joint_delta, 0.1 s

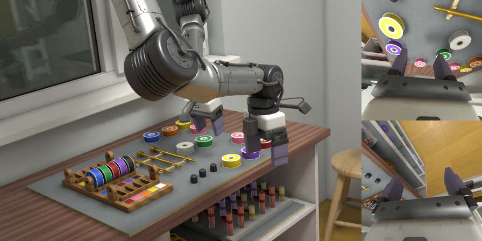R joints 23 29 -74 95 31 -76 26, 329 -118 147, 0 0 -100, 64 -77 1, 94. L joints 1 36 -79 105 -1 -80 -40, 139 182 105, 12 21 -97, -86 51 0, 60. Torso joints 697. Camera 453 -1286 628, -25 92 -31, 97 23 -10

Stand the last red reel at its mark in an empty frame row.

L523488502468453444499500
